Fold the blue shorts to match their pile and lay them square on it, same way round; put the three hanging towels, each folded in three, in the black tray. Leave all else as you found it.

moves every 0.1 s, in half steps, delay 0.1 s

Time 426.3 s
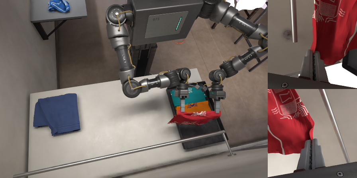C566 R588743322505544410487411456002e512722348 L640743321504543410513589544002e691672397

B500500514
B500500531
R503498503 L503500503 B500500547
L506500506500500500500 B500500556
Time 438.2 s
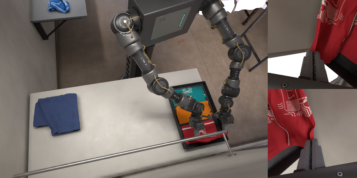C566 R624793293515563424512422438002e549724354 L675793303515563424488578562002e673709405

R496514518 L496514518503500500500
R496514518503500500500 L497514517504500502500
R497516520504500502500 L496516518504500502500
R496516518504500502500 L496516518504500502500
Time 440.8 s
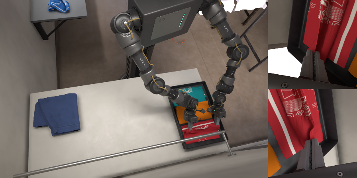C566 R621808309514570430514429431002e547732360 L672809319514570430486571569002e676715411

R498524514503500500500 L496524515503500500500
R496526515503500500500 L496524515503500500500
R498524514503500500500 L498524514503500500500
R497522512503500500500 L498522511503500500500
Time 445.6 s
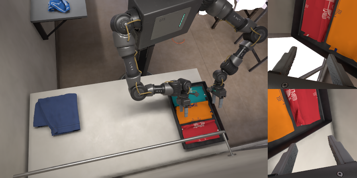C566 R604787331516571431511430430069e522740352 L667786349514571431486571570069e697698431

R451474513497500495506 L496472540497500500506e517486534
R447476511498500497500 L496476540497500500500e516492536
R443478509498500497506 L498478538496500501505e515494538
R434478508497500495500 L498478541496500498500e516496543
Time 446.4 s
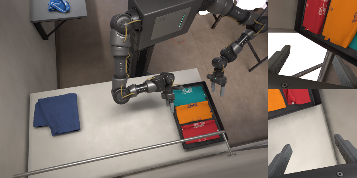C566 R578776336522566428505425434093e497738346 L666775366515567428487574566093e704694448

R414480507497500495506 L500482544496500501505
R419480507497502492500 L501482543
R425482505497502492505 L499484540496500498506
R435486505 L500486534
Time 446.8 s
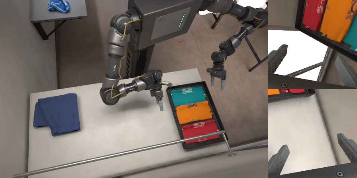C566 R560772338525563426501424435104e482732341 L666771376515566426487575565104e706694459

R442488505498500497506 L499490530497500500506
R454490504498500497500 L501490522
R467492502 L500492517
R483496500 L501496509
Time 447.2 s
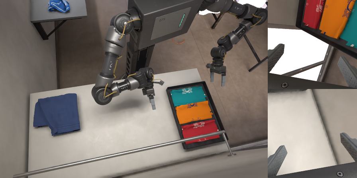C566 R549769339526561425499423437110e472725339 L666769382515565425487576563110e707695467

R494500499500502500500
L500500500
hold
R500500500
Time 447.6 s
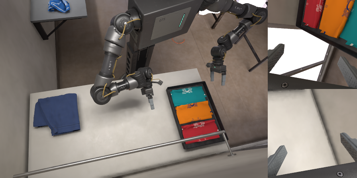C566 R547769338526561425499423437110e470725340 L666769383515565425487576563110e707695468

hold
hold
hold
hold
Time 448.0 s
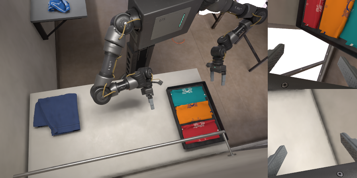C566 R547769339526561425499423437110e470725340 L666769383515565425487576563110e707695468

hold
hold
hold
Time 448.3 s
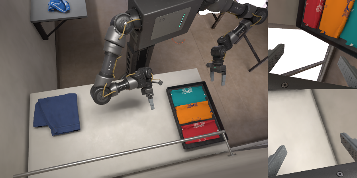C566 R547769338526561425499423437110e470725340 L666769382515565425487576563110e707695468

hold
hold
hold
hold
L500500500
done
